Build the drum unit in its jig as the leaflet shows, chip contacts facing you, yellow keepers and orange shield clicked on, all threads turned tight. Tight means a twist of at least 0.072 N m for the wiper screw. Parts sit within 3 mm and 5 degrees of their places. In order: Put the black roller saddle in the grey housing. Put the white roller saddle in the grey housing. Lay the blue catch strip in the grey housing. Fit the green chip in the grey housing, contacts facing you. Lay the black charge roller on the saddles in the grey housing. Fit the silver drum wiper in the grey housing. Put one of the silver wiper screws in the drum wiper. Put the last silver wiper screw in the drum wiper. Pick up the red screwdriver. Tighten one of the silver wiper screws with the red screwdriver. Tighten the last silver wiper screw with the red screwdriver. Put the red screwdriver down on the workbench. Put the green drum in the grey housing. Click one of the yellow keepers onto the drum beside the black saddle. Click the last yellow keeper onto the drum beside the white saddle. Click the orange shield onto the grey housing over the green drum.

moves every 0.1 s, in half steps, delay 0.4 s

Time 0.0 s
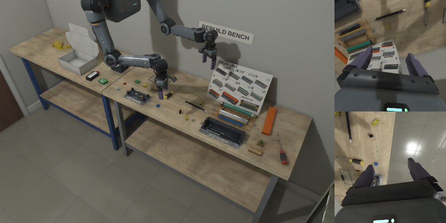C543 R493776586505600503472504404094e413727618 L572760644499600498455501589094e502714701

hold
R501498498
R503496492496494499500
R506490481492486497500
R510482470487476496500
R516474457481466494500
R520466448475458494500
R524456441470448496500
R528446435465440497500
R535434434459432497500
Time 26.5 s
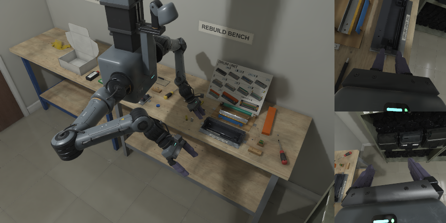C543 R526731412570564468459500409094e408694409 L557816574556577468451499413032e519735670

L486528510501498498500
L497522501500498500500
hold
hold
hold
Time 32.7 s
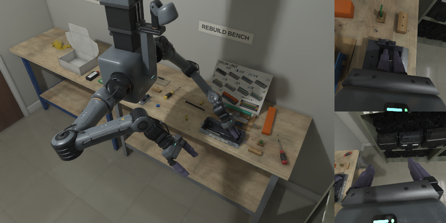C543 R526731411570564468458500409094e408695409 L613828538556574462444500417015e538758632

hold
L500502500500500500510
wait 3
L500500500
hold
L499482504
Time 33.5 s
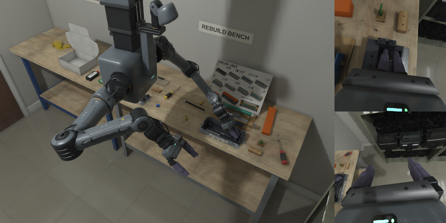C543 R526731411570564468458500409094e408695409 L613828538556573462444500417015e538758632

L499452508
L497446533
L494466568
L488488593499500497500
L487498601e468460578
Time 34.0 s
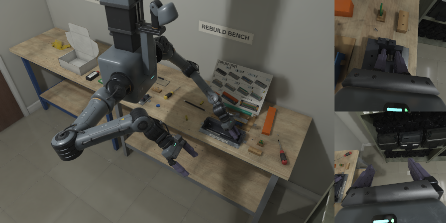C543 R526731411570564468458500409094e408695409 L613827538556573462444500417025e538758632

L489500597499500497500
L491500592
L491500583499500497500
L492504569
L492510548498500499500
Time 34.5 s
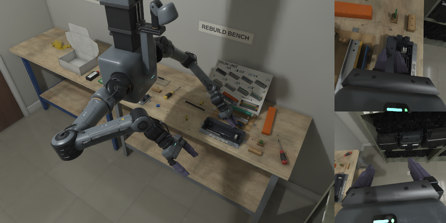C543 R526731412570564468459500409094e408694409 L611819560557572462445500417025e532746654

L497516527
L501516511
L499508502
hold
hold
